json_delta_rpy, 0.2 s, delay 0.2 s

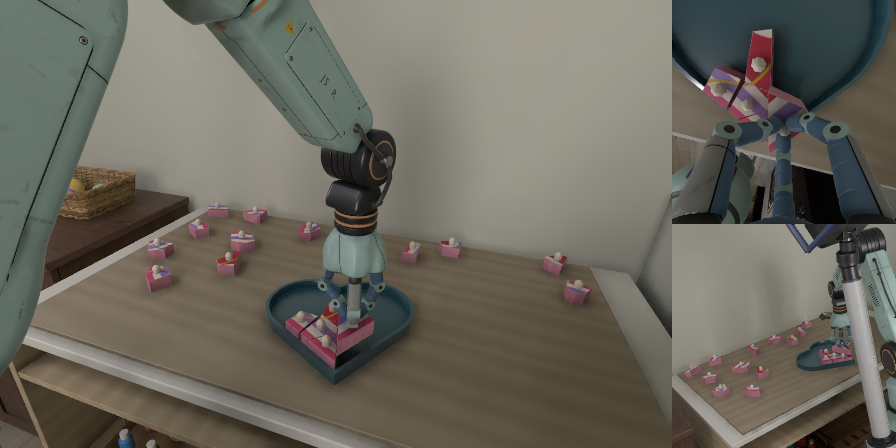R 399 -144 85, 1 0 -100, -20 -98 -1, 8, tips 0 -12 143, 11 5 144, -11 6 144. Base. Camera -73 -270 452, 87 28 -40, 32 -95 2

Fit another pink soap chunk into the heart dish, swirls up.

{"arm": {"position": {"x": 0.3, "y": -0.9, "z": -0.2}, "rotation": {"roll": -0.4, "pitch": 0.1, "yaw": 0.2}, "grip": 0.00}}
